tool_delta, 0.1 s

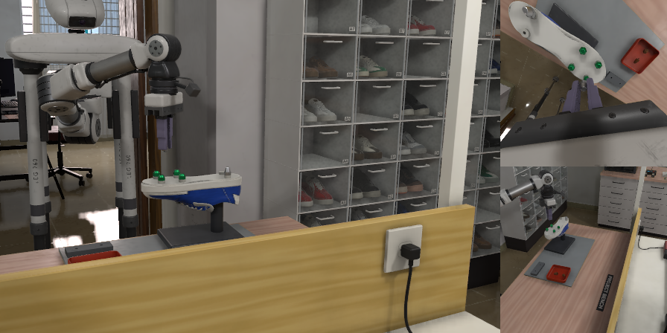R -200 226 1311, 0 100 -1, -30 -1 -95, 14. Camera 479, 0 21 98, 100 -1 0

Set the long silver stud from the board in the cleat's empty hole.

R539465495500500483486
